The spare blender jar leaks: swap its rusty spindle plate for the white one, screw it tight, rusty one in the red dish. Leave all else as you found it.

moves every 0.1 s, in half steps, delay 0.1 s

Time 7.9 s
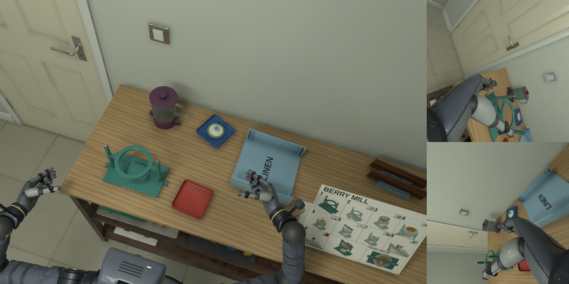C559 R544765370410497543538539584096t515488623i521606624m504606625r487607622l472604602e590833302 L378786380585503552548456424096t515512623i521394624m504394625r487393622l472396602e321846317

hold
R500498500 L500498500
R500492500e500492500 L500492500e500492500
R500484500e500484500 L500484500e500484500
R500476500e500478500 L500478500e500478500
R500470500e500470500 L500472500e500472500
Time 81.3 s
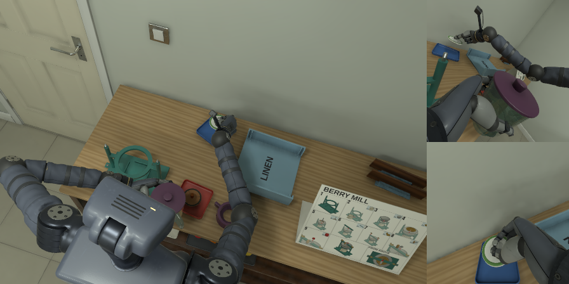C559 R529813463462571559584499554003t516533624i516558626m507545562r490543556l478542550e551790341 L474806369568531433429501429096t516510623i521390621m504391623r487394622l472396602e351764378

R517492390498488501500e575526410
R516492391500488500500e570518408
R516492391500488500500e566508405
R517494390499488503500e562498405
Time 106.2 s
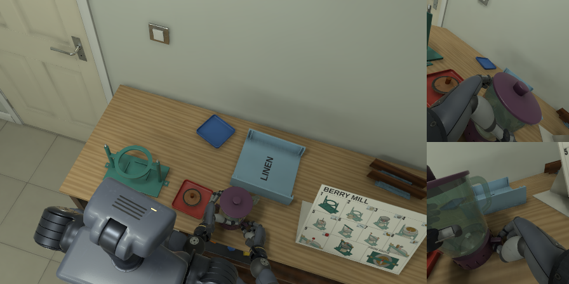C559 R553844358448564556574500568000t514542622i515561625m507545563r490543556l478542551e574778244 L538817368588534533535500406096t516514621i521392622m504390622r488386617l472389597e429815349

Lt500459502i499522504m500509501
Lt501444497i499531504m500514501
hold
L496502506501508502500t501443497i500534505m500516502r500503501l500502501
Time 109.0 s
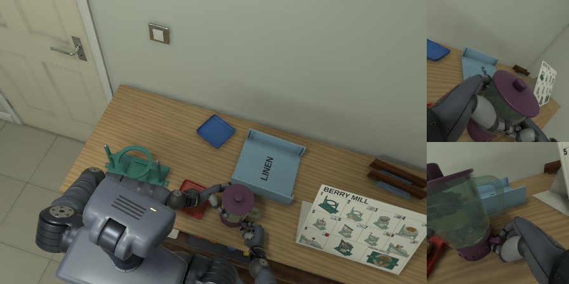C559 R553844357449565556574500567000t517539623i516559624m507545563r490543556l478542551e573779244 L538818372584535458455501411096t517508624i522389621m505390623r488394622l472396602e409795384

hold
R504498503 L498502496498510501500t496449496i499542505r501510502
L499502498498514501500
L499502498498514501500
L499502498498512501500
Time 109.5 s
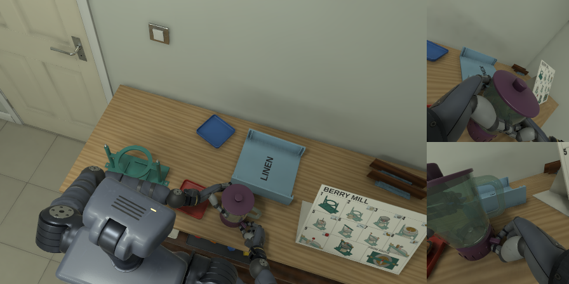C559 R553844357449565556574500567000t517539623i516559624m507545563r490543556l478542551e573779243 L539818372582535455452501413096t516508624i522389621m505390623r488394622l472396602e409793386

L498504496498510501500
Rt505544471i515445453
hold
Lt496450496m500522502
Rt503536480i511453469
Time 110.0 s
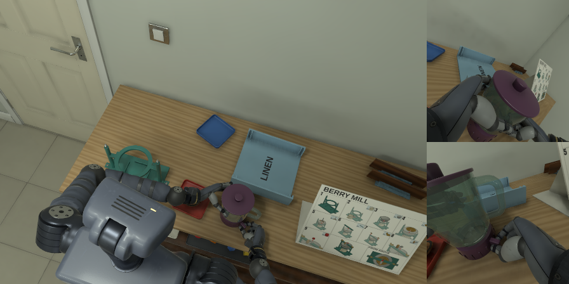C559 R553844357449565556574500567000t517539624i516559624m507545563r490543556l478542551e573779243 L539818373581534453450501414096t516508624i522389621m505390623r488394622l472396602e409793386

Rt501513495i503482493 L497502495
Rt500499500i500501500
Rt500501499i499506500 L498502496
Rt500501499i499507501
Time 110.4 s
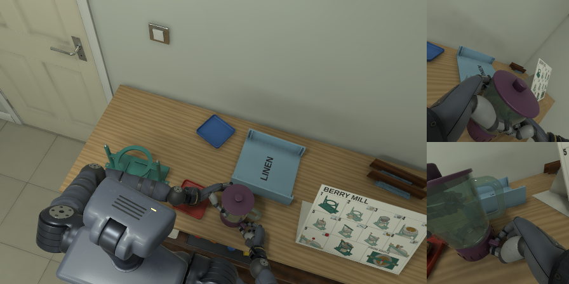C559 R553844357449565556574500567004t517532625i516558624m507545563r490543556l478542551e573778244 L539818372581534452449501414096t516508623i522389621m505390623r488394622l472396602e409792387

Rt500501499i499507501 Lt497451496i499543504r500511502
Rt499489499i499517501m500501503r500498503l501499504
Rt499487499i500519501m500499504r500497504l500499503
Rt498488499i500510501m500498508r500498507l501498505
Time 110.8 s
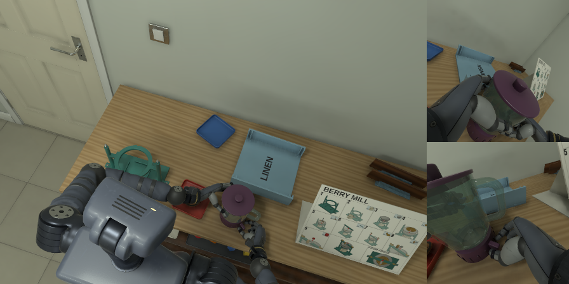C559 R553844358449565556574500567022t516523624i515574625m507545566r490541559l478541553e573778244 L539818372580534451448500415096t516508623i522389621m505390623r488394622l472396602e409792387

Rt499496500i500499500m499499508l500499503 L497502499500502500500
Rt500501500i500495500r500500504
Rt500503501l500500502 L500500500t498451496i499544504m499522502
Rm500500501r500500502
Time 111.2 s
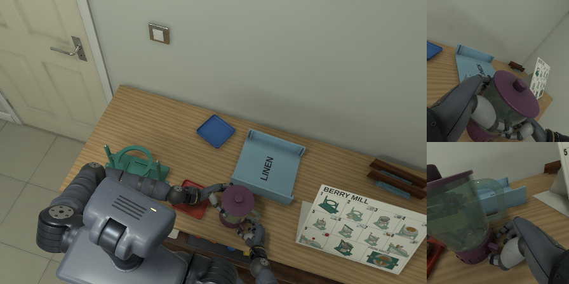C559 R553844358449565556574500568024t515520624i515573625m506543573r490540564l478539557e574778244 L538818372580534450447500415096t516508623i522389621m505390623r488394622l472396602e409791387

Rm500500501l501500502
R502498499l501500502
R510488493r500500501
R517476485
R527462475
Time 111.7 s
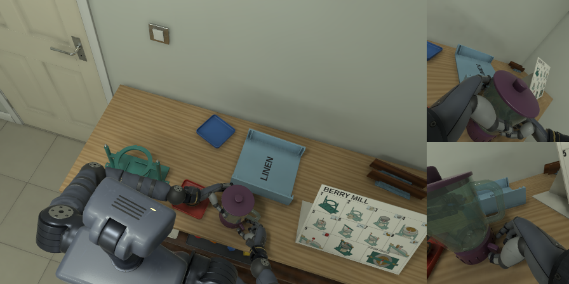C559 R555842356449565556574500568023t515520625i515573625m506543574r490540566l479539559e574775242 L538818372580534450447500415096t516508623i522389621m504390623r488394622l472396602e409791387

R540452473 L500498500
R557452484500492500500t500501499 L500492500
R571458497500486500500 L500484500t499451496r501511502
R581462508500482500500 L500474500e501480515
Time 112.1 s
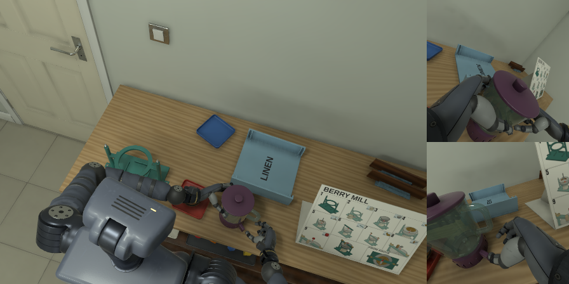C559 R565833352447565554571500570022t515521624i515573625m506543574r490540566l479539559e579762240 L538817372580535450447500415096t514508623i521389621m504390623r487394622l472396602e409790388

R581468512500482500500 L500470500e503476519
R563476513500486500500 L499470498e501478515
R540484508500490500500 L497472499t502450497i499544504m500521502e501484511
R520490503 Le501492506
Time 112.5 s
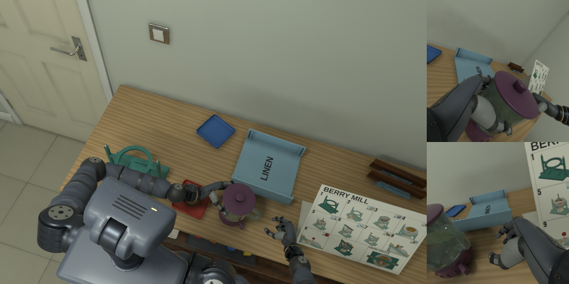C559 R580827354440565547562500578022t515521624i515573625m506543574r490540566l479539559e584755246 L539812372580535450447500415096t514508623i521389621m504390623r487394621l472396602e409786391

L499492498
Lt503450497r501509502
hold
hold
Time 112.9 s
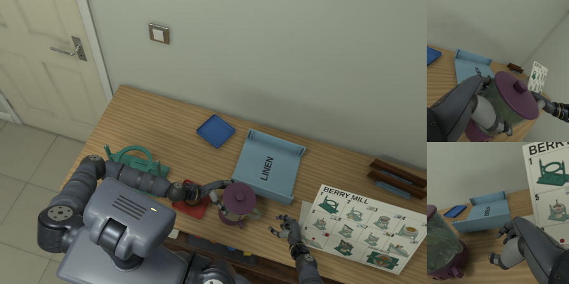C559 R581826355440565547561500579022t515521624i515573625m506543574r490540566l479539559e585754246 L538810372580535450447500415096t514509623i521390621m504391623r487394622l472396602e410785392

hold
L489486510
L481472523499498498500
L466456540499496498500
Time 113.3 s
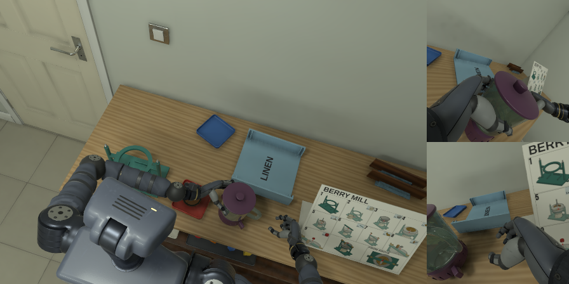C559 R581826355440565547561500579022t515521624i515573625m506543574r490540566l479539559e585754246 L537809373580535450447500415096t514509623i521390621m504391623r487394622l472396602e408783393

L456444550499496498500
L450432560501496497500e448434529
L447432563499496498500t504449497m500519502r501508502
L444438567499494498500
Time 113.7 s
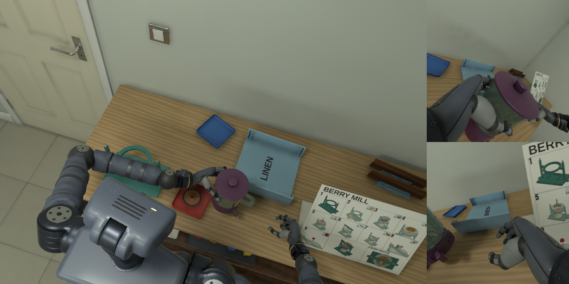C559 R581826355440565547561500579022t515521624i515573625m506543574r490540566l479539559e585755246 L528796385582534453450501413096t514509623i521390621m504391623r487394622l472396602e397770399

L442448570499494498500
L438460577498494496500
L436474580499494498500
L435490583499494498500
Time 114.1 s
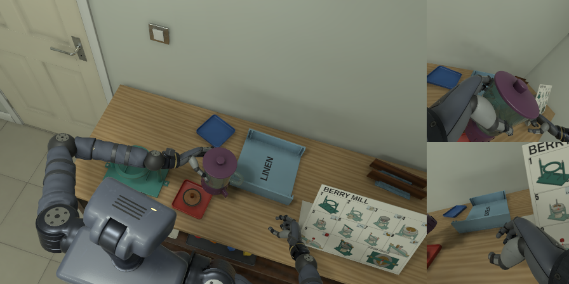C559 R581826355440565547561500579022t515521624i515573625m506543574r490540566l479539559e585755246 L515787401584532457454500411096t515509623i521390621m503391623r487395622l472396602e383760399

L437500582499494498500
L437510584499492498500
L437516584499492498500
L437518582500492500500
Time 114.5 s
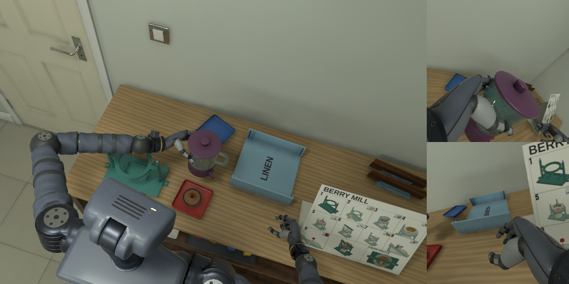C559 R581826355440565547561500579022t515521624i515573625m506543574r490540566l479539559e585755246 L502788419586532461459500409096t515509623i521390621m503391623r487395622l472396602e374757396

L437518582500492500500
L437516582499492498500
L437516582499492498500
L438518581500490500500
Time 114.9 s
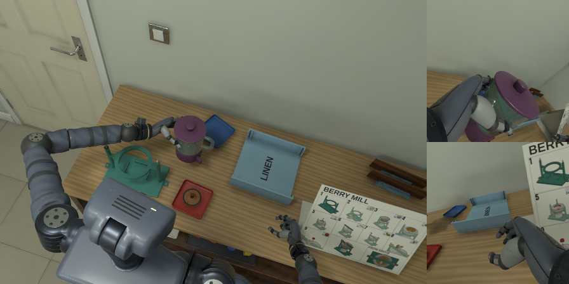C559 R581826355440565547561500579022t515521624i515573625m506543574r490540566l479539559e585755246 L488792437588531465464500407096t515509623i521390621m503391623r487395622l472396602e370755395

L439520583500488500500
L441522582499486498500
L443524581499486498500r501509502
L445526582499484498500
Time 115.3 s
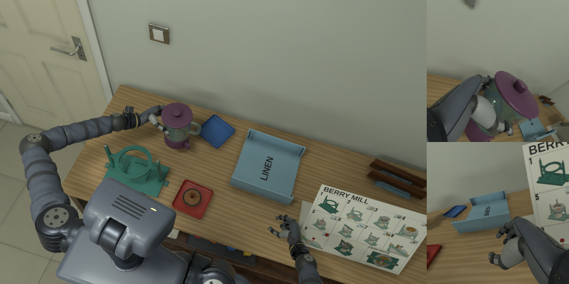C559 R581826355440565547561500579022t515521624i515573625m506543574r490540566l479539559e585755246 L475797456591531473472499404096t515509623i521390621m503391623r487395622l472396602e370757395

L446528584499480498500
L448530583499476498500
L450532582501476497500
L453532578501478497500
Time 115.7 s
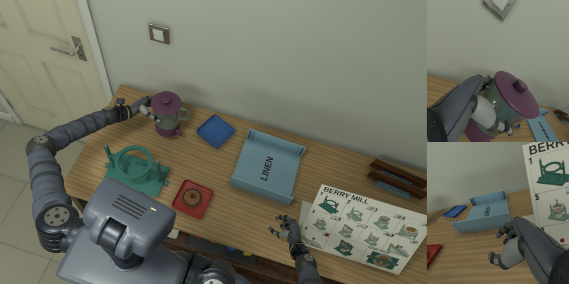C559 R581826355440565547561500579022t515521624i515573625m506543574r490540566l479539559e585754246 L464804475595530487486499401096t515509623i521390621m503391623r487395622l472396602e375762396

L459534568499480498500
L475540542499486498500
L490544516
L498536501500498500500
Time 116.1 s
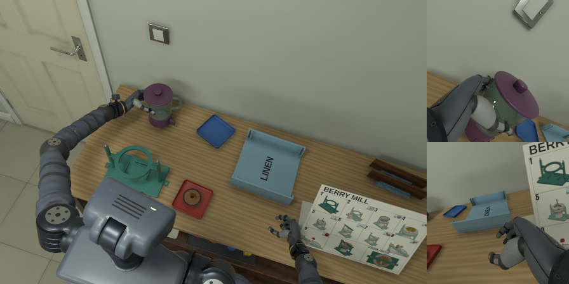C559 R581826355440565547561500579022t515521624i515573625m506543574r490540566l479539559e585754246 L457813487596529498498499400096t515509623i521390621m503391623r487395622l472396602e384769397

L502524499t501461501i499532505m501514502r501507502
L502510499t500487503i500511503m500505501r500502501
L501502497t500501500i500499500m500499500r500499500l500499500
Lt501501500i500498499m500498499r500498499l500498498
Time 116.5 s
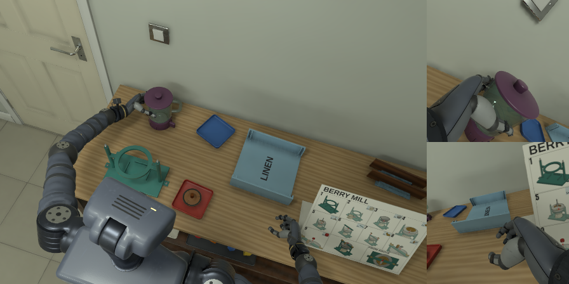C559 R581826355440565547561500579022t515521624i515573625m506543574r490540566l479539559e585754246 L457817488596529498498499400096t514512623i521390621m504391623r487394622l472396602e387771396

Lt502501500i500496498m500496498r500496498l500496498
Lt502502500i500496497m500496497r500495498l500495497
Lt501511495i500487490m500488491r500490494l500489491
Lt502519488i500484487m500483487r500481487l498485486
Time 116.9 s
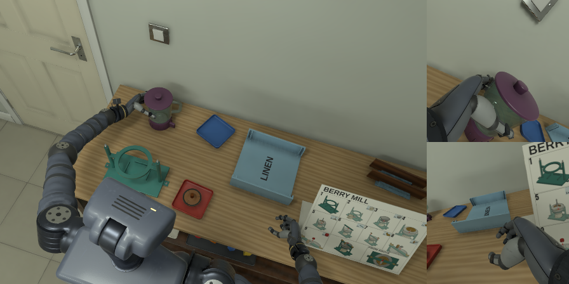C559 R581826354440565547561500579022t515521624i515573625m506543574r490540566l479539559e585755246 L457817487596529498499499400096t515515622i521386619m503386621r487389620l472390598e387771396

Lt501520485i500487490r501485488
Lt498512488r501491492l498492491
Lt498505494m501497498r500494495l499496495
Lt499501498r500496497
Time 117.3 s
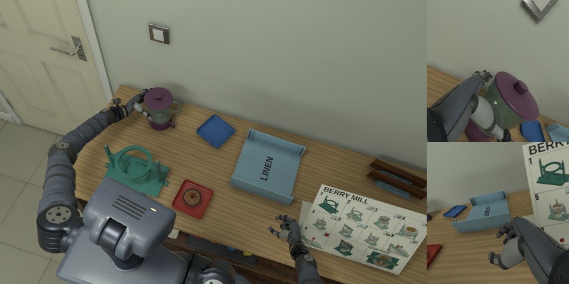C559 R581826355440565547561500579022t515521624i515573625m506543574r490540566l479539559e585755246 L457817487596529498499499400096t515536607i521371607m503370609r488373607l470377586e387771396

hold
hold
hold
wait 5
L485498501
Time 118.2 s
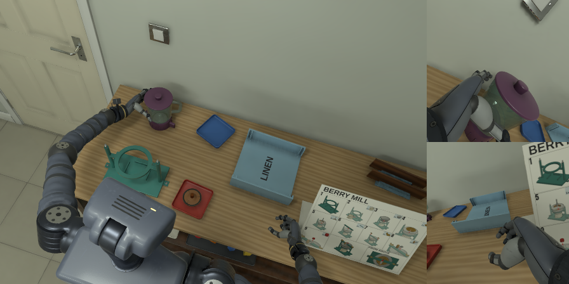C559 R581826354440565547561500579022t515521624i515573625m506543574r490540566l479539559e585755246 L457817487596529498499499400096t515536606i521370607m504370608r487369605l469375584e387771396

L467494501
L445488502
L434484498501500502500
L438482494500494509500
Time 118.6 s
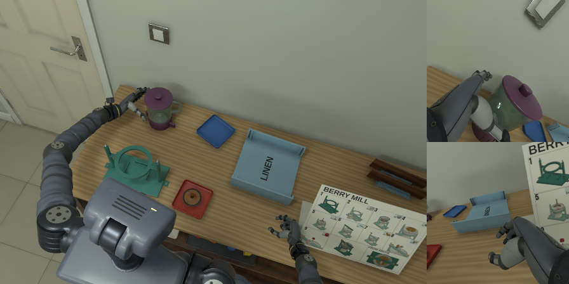C559 R581826355440565547561500579022t515521624i515573625m506543574r490540566l479539559e585755246 L446815488596530499499499400096t515536606i521370607m504370608r487369605l469375584e380769395

L454480485497488515500
L473482478498484521500
L487486471498480526500
L492474468497480529500
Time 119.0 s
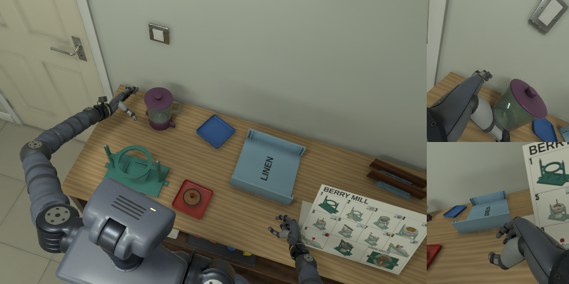C559 R581826354440565547561500579022t515521624i515573625m506543574r490540566l479539559e585755246 L439812484590544509511498401096t515536606i521370607m504370608r488369605l469375584e365760391

L488458472497482529500
L480446492498484526500
L473446509498484521500
L475454517498488517500
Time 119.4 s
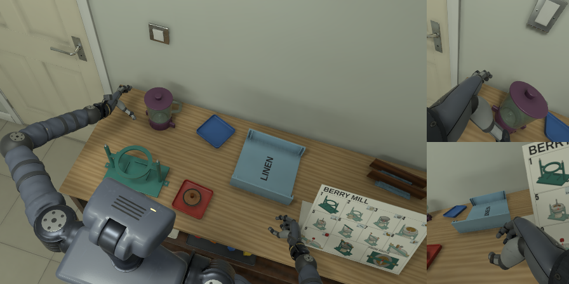C559 R581826354440565547561500579022t515521624i515573625m506543574r490540566l479539559e585755246 L434802482578560520525500403096t515536606i521370607m504370608r488369605l469375584e360741390

L483470515499494512500e514448509
L490484512499498507500e506480504
Le504496503
L500500500500500500500
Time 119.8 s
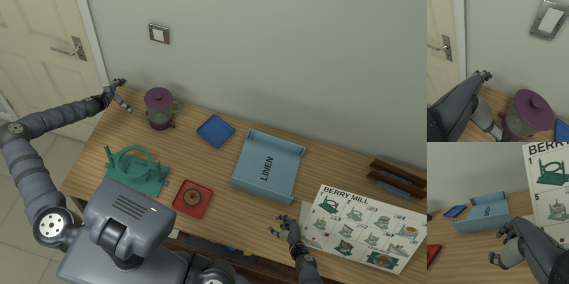C559 R581826354440565547561500579022t515521624i515573625m506543574r490540566l479539559e585755246 L432798484574564521528500404096t515536606i521370607m504370608r488369605l469375584e362734391

hold
hold
hold
hold
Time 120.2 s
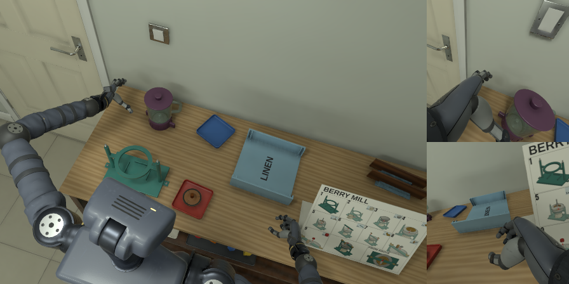C559 R581826354440565547561500579022t515521624i515573625m506543574r490540566l479539559e585754246 L432798484574564522528500404096t515536606i521370607m504370608r488369605l469375584e361735391

hold
hold
hold
hold
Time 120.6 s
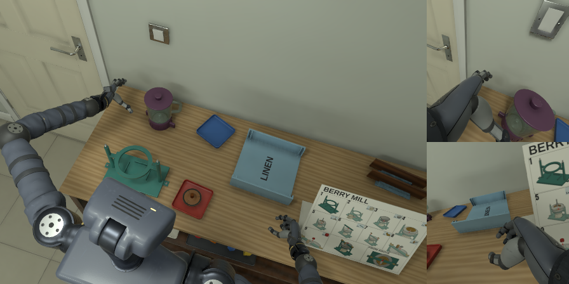C559 R581826354440565547561500579022t515521624i515573625m506543574r490540566l479539559e585754246 L432798484574564522528500404096t515536606i521370607m504370608r488369605l469375584e361735391

hold
hold
hold
hold
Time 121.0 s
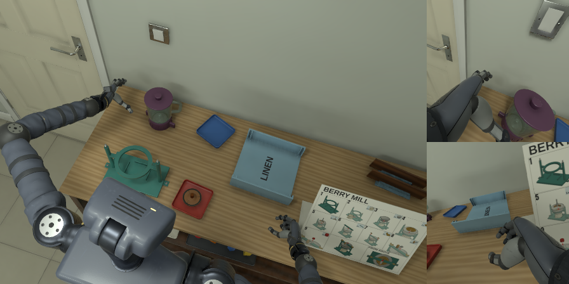C559 R581826354440565547561500579022t515521624i515573625m506543574r490540566l479539559e585754246 L432798484574564522528500404096t515536606i521370607m504370608r488369605l469375584e361735391

done
